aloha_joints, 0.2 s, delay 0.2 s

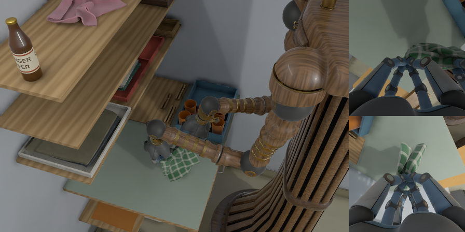R joints -22 -9 -16 121 -13 -94 -53, 460 11 226, 34 4 -94, 2 100 5, 3, tips 0 -12 180, 10 -1 177, 1 11 180, -14 1 180. L joints -71 9 70 105 4 -104 89, 568 106 198, 5 -22 -97, -8 -97 22, 5, tips 0 12 179, 11 -1 179, 3 -13 180, -8 1 180. Torso joints 628. Base. Camera 206 1070 1594, 19 -65 -74, -96 -27 -2
[-1.247, 0.163, 1.214, 1.827, 0.073, -1.818, 1.555, 0.02, 0.000, 0.012, 0.179, 0.011, -0.001, 0.179, 0.003, -0.013, 0.180, -0.008, 0.001, 0.180, -0.388, -0.163, -0.280, 2.106, -0.219, -1.642, -0.933, 0.02, 0.000, -0.012, 0.180, 0.010, -0.001, 0.177, 0.001, 0.011, 0.180, -0.014, 0.001, 0.180, 0.628, 0.000, 0.000, 0.000]

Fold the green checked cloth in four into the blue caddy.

[-1.224, 0.179, 1.328, 1.714, 0.298, -1.830, 1.593, 0.00, 0.000, -0.011, 0.164, -0.022, 0.000, 0.155, 0.000, 0.022, 0.155, 0.026, 0.000, 0.154, -0.397, -0.149, -0.252, 2.163, -0.225, -1.660, -1.136, 0.00, 0.000, 0.014, 0.163, -0.018, 0.000, 0.157, 0.000, -0.024, 0.154, 0.020, 0.000, 0.156, 0.628, 0.000, 0.000, 0.000]
